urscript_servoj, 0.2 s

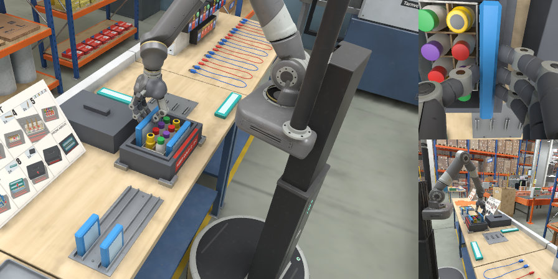R joints -11 29 25 120 -34 38 31, 456 249 151, 4 1 -100, 98 21 4, 16, tips 0 -21 176, 30 18 178, 0 18 178, -30 19 178. Torso joints 905. Base. Camera -308 1117 965, 39 -69 -61, -81 -57 12
servoj([-0.1919, 0.5145, 0.4344, 2.0959, -0.5904, 0.6675, 0.5411])
rq_move(227)
set_thumb([0.000, -0.021, 0.176])
set_index([0.030, 0.018, 0.178])
set_middle([0.000, 0.018, 0.178])
set_ring([-0.030, 0.019, 0.178])
set_torso([0.905])
set_base([0.000, 0.000, 0.0000])

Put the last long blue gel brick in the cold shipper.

servoj([-0.2136, 0.5438, 0.4098, 2.0998, -0.6050, 0.6242, 0.5764])
rq_move(252)
set_thumb([0.000, -0.003, 0.169])
set_index([0.030, 0.006, 0.175])
set_middle([0.000, 0.009, 0.175])
set_ring([-0.030, 0.008, 0.174])
set_base([0.000, 0.000, 0.0002])
